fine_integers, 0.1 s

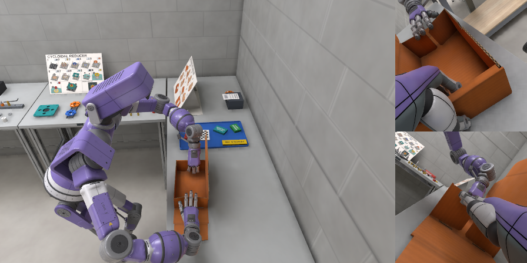R 437 -162 4, 1 55 -83, -1 83 55, 28, tips 56 104 74, 28 141 100, 4 153 102, -18 141 101. L 449 121 18, 0 18 -98, -2 98 18, 3, tips 16 -35 123, 28 -53 123, 5 -55 122, -12 -55 120. Base. Camera 466 -899 1093, 1 78 -62, 100 -1 0
43743,-16225,413,-77,30002,9010,2836,5555,10395,7413,2770,14120,9964,385,15342,10158,-1807,14142,10148,44914,12106,1811,-250,31225,2806,333,1622,-3544,12339,2820,-5301,12320,481,-5453,12195,-1172,-5488,12005,0,0,0

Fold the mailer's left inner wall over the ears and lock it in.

44208,-16821,2613,-190,30577,7183,2441,5571,10352,7401,3370,13220,10664,394,15314,10197,-2207,12942,11148,44610,11993,1286,-111,31416,625,0,2092,-7526,10141,2023,-3733,11588,484,-5054,12025,-1157,-5365,11965,-1,-15,-4
